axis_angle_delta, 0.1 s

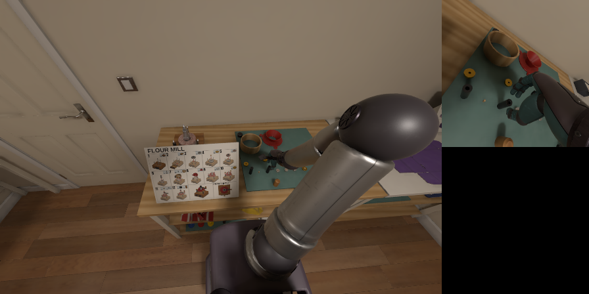R 441 -156 92, 0 0 -100, 98 -20 0, 30, tips 15 24 124, 24 69 126, 7 70 125, -10 40 66, -21 39 59. Base. Camera 18 147 759, 65 -5 -76, -8 -100 0

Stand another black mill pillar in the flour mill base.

position: 0.1 0.0 -1.7; rotation: 0.99 0.12 0.06 0.1; gripper: 3.0; thumb: 0.0 0.0 0.0; index: 0.0 0.0 0.0; middle: 0.0 0.0 0.0; little: 0.0 0.0 -0.1
base: 0.0 0.0 0.0
